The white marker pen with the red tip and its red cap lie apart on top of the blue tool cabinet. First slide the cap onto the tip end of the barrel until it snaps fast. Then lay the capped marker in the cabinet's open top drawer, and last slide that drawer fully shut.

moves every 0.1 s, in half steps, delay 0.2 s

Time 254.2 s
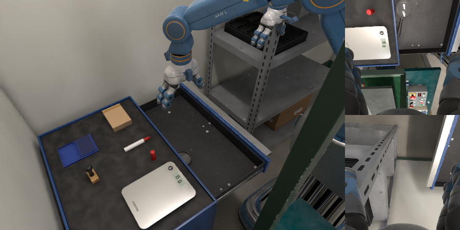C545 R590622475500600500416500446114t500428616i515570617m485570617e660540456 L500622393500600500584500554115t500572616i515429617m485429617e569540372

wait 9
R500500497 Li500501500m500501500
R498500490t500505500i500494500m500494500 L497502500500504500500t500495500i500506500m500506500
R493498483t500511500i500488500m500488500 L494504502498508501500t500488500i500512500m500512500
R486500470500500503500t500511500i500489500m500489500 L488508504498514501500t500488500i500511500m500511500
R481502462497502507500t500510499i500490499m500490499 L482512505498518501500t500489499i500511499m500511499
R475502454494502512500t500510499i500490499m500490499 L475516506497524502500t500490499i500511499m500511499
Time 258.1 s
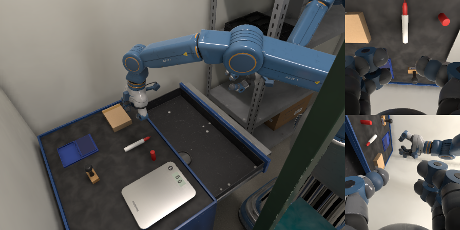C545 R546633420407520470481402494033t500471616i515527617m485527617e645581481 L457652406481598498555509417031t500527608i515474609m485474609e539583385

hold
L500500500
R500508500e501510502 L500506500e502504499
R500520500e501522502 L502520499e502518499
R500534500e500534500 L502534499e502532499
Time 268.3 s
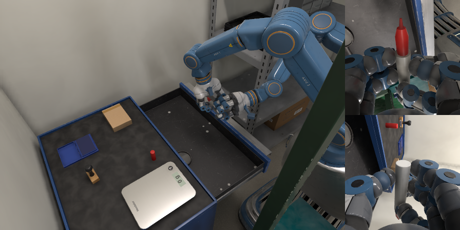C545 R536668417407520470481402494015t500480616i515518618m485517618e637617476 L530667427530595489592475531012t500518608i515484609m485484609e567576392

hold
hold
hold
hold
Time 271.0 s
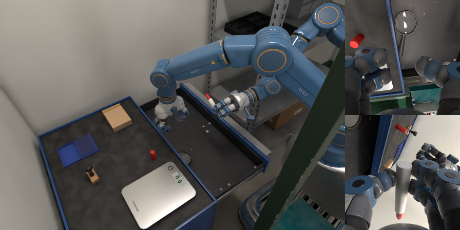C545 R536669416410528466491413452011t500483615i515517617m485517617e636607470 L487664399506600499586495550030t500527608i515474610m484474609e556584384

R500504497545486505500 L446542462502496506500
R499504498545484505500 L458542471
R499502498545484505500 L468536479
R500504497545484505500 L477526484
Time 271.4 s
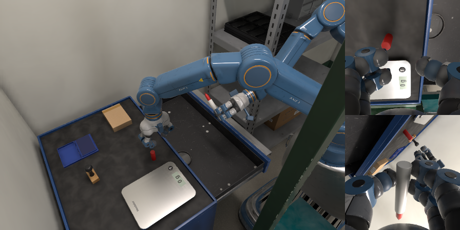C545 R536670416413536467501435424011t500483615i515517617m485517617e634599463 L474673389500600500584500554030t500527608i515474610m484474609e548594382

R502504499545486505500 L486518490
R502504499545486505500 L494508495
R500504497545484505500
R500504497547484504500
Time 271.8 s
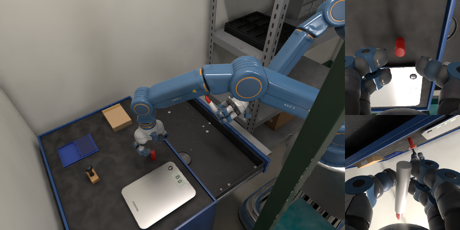C545 R536671416415543471514465407011t500483615i515517617m485517617e632592453 L469679387500600500584500554030t500527608i515474610m484474609e544602381

R500504497545486505500
R500502497541488506500
R502502499535490505500
R502502499524492503500
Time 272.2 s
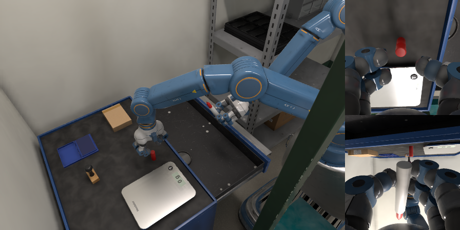C545 R536672415416549477526499403011t500483615i515517617m485517617e630586441 L469678386500600500584500554030t500527608i515474610m484474609e543602381

R500502500516494501500
hold
hold
hold
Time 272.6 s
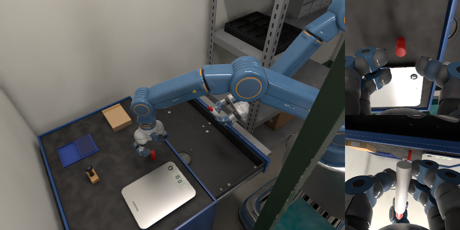C545 R536672415416551480532516406011t500483615i515517617m485517617e630584433 L469678386500600500584500554030t500527608i515474610m484474609e543602381

L500508500
L500520500
L502534499
L502542499t500497500i500503500m500502500
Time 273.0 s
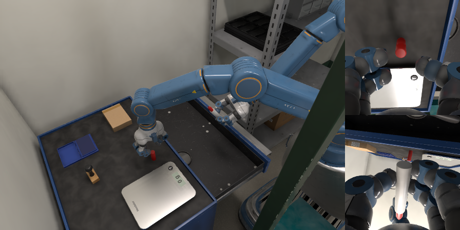C545 R536672416416551480531516406011t500483615i515517617m485517617e630584433 L469680386500600500584500554030t500527608i515474610m484474609e543602381

L500538500t500499499i500501499m500501500
L500530500t500498499i500502499m500502500
L502522499t500499500i500501500m501500500
L502514499t500498500i500502500m500501500
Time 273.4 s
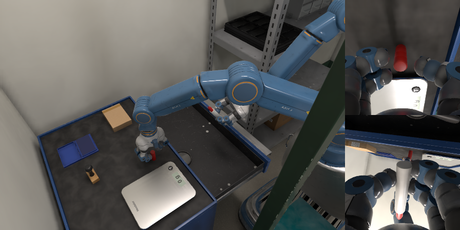C545 R536673415416551480531515406011t500483615i515517617m485517617e630584433 L469688386500600500584500554028t500526607i515476609m484475609e542606381

hold
Lt500500501i501500500
Lt500499500i500501500m500502500
Lt500496500i500505500m500504500
Lt500495500i500510500m500510500
Li500505500m500505500
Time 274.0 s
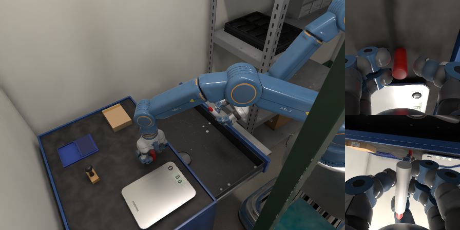C545 R536673415416551480531515406011t500483615i515517617m485517617e629584433 L470691386500600500584500554025t500525608i515477609m485476609e541607381

Lt500495500i500505500m500505500
Lt500495500i500504500m500505500
Lt500495500
Lt500499499i500502499m500502499
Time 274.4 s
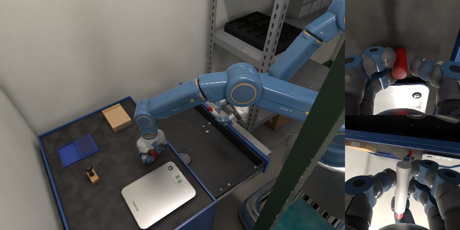C545 R536673415416551480531515406011t500483615i515517617m485517617e629584433 L470691386500600500584500554014t500520608i515483609m485483609e541607381

Lt500498499i500502499m500502499
Rt500516490m500485491 Li500503499m500502499
Lt500498499
hold
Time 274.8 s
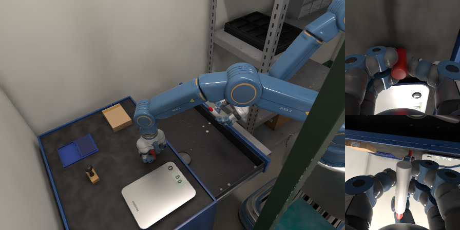C545 R536673415416551480531515406011t500483615i515517617m485517617e629584433 L470691386500600500584500554008t500517607i515486609m485486609e541607381

hold
L501490502
L504478502i499501499
L512460504502500496500
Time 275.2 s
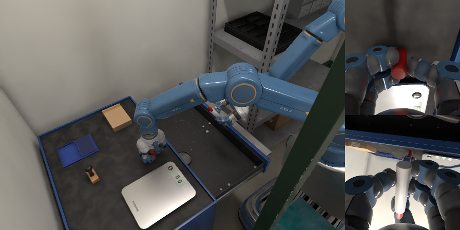C545 R536673415416551480531515406011t500483615i515517617m485517617e629584433 L470691386500600500584500554006t500516607i516487610m484487609e541607381

L526442509505500489500
L543426516508500484500
L557418521511500480500
L569414525512500475500
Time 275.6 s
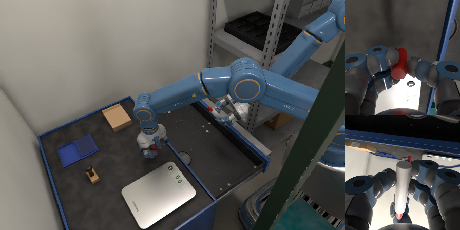C545 R536673415416551480531515406011t500483615i515517617m485517617e629584433 L472682387504600502584496554006t500516607i516487609m484487609e543602381

L576412528515500472500
L577412529516500471500i499502499m501500500
L578412528515500470500m501501500
L577418529514500471500
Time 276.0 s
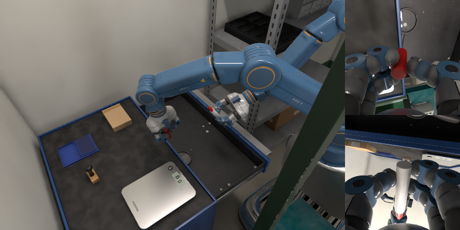C545 R536673416416551480531515406011t500483615i515517617m485517617e629584433 L487664393520597511582477553006t500516607i516487609m484487609e550590378

L574426529513502474500
L570444527511502480500
L562462525507500485500
L552482522505500489500
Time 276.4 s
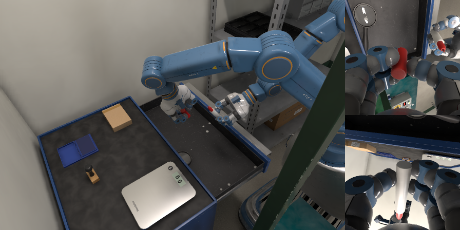C545 R536673415416551480531515406011t500483615i515517617m485517617e629584433 L503646399539589521575455549006t500516607i516487609m485487609e557581375

L540496518i498501499
L525500512
L516500506
L508502501
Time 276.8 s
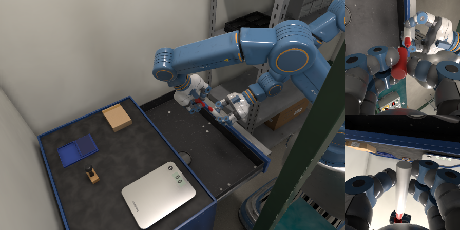C545 R536673415416551480531515406011t500483615i515517617m485517617e629584433 L515641404546586524572448547006t500516607i516487609m485487609e563575373

hold
hold
L500498500
hold
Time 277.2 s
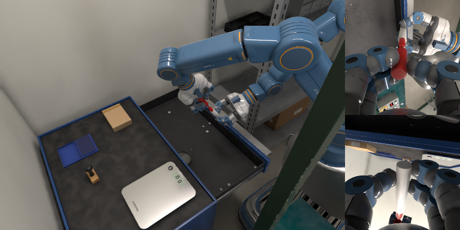C545 R536673415416551480531515406011t500483615i515517617m485517617e629584433 L517641405546585524572448547006t500516607i515487609m485487609e564574373

hold
L503502500498500501500
L507506503495500503500
L510512503495500503500
L512516504497502502500
L512518504
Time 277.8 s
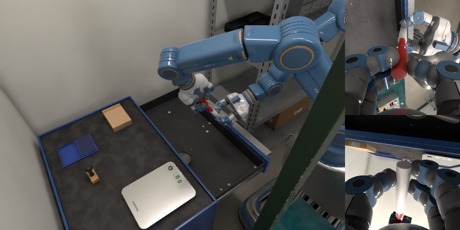C545 R536673415416551480531515406011t500483615i515517617m485517617e629584433 L518642406545586523572450548006t500516607i515487609m485487609e565573373

Ri500484491m500484490 L513520505
L513522508
L514522510t500499500
L516524508i499500500
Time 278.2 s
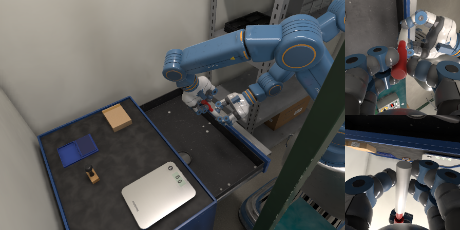C545 R536673415416551480531515406011t500483615i515517617m485517617e629584433 L520646407544587521573451548006t500516607i515487609m485487609e566573373

L516526508503498500500t500501500i500499500m500499500
L516526508504498499500t500502500i500498500m500498500
L517526507505498497500t500503500i500498500m500497500
L517528507505498497500t500503500i500497500m500497500
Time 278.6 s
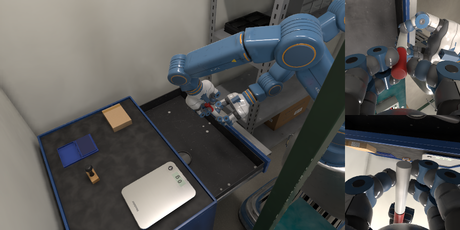C545 R536673416416551480531515406011t500483615i515517617m485516617e629584433 L523652409544587522573451548007t500516608i515487609m485487609e566573373

L516526508505498497500t500506500i500493500m500493500
L513522508t500507500i500491500m500491500
L511518505502500499500
L510514503502500499500
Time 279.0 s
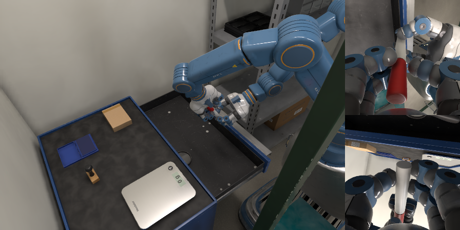C545 R536673415416551480531515406011t500483615i515517617m485517617e630584433 L527658411546585526571447547013t500519607i515484609m484484609e565573373

L508514504
L508512504
L508512504
L508512504
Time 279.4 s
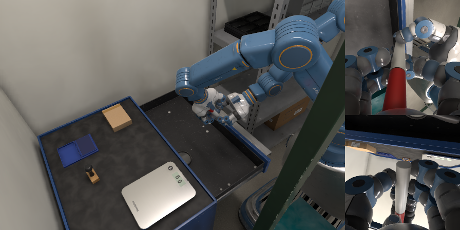C545 R536673416416551480531515406011t500483615i516517617m485517617e629584433 L529661412547584527570446547025t500525608i515477609m484477609e565574374

L507512503
hold
hold
hold
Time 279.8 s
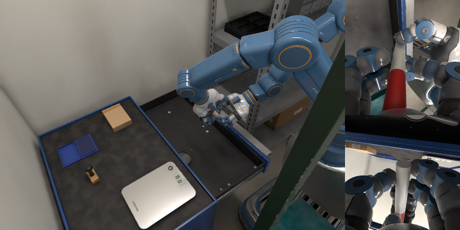C545 R537674416417552481531515406011t500483615i516517617m486517617e629585433 L530663412546584527570446547026t500525608i515476609m484476609e564574374

R497492495 L502496499
R499494496 L494486495
R504502499 L483470490
R508512504 L471450484
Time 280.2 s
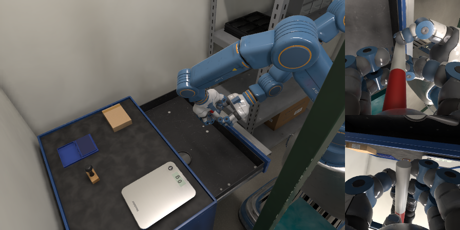C545 R537674416417551480531515406011t500483615i516517617m485517617e629585433 L529662412546584527570446547026t500525608i515476609m484476609e565574374

R508518504500500497500 L459434483
R508522501501500494500 L451426486t500503500i500497500m500497500
R508528497505498489500 L443422491t500509500i500491500m500491500
R506532491508496480500 L437422498t500512501i500489501m500489501
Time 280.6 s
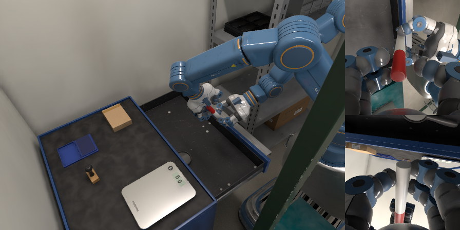C545 R538676416417552480532515406011t500483615i515517617m485517617e629585433 L523652409546584527570446547026t500525608i515476609m484476609e565574373

R502538482511494470500 L441430503
R500542476514494464500 L449440504
R499544474516494460500 L463456504
R497544475516492460500 L477472502t500501500
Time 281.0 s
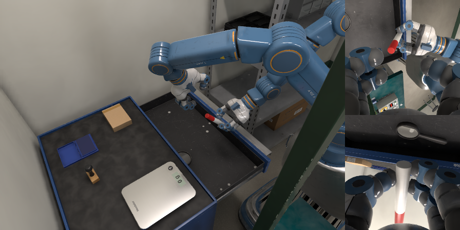C545 R539683414426564481537515408011t500483615i515517617m485517617e627587431 L510635408546584527570446547044t500535608i515468610m484468610e559579376

R496544473516492460500 L488486501
R499546474516494460500
R498546472516494460500
R498544472514492458500
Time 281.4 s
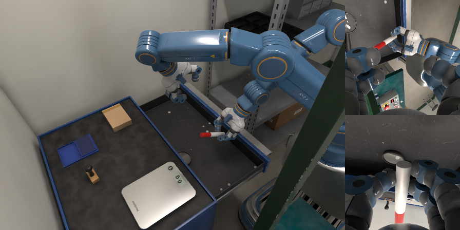C545 R538693408450586487546514412011t500483615i515517617m485517617e621594428 L504629409547584527570446547049t500537608i515465610m484465610e555584378

R499546474514492461500
R498548477514494464500
R499550481511496470500
R500550486508496480500
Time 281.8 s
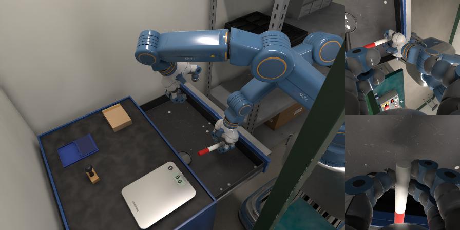C545 R537703403479598496554508416011t500483615i515517617m485517617e613610422 L504629409547584527570446547049t500537608i515465610m484465610e555584378

R500548493505498489500
R500546497502500496500
R500538497502500499500
R500526500
